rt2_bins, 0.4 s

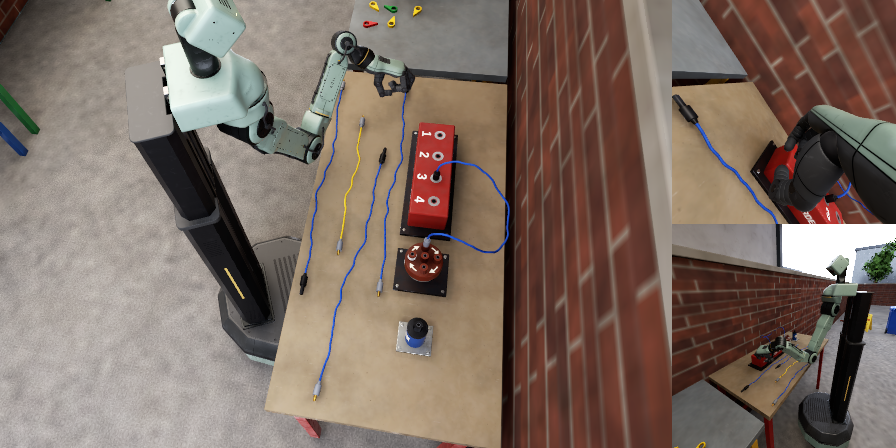R 572 258 1013, 14 -36 -92, 96 -19 22, 15, tips 22 33 129, 23 80 131, 8 52 90, -14 48 80. Base. Camera 142 -889 2345, 7 48 -88, 97 -25 -6

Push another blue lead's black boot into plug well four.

0 153 184 103 182 119 113 222 128 128 128 128 128 128 128 128 128 128 128 128 128 128 128
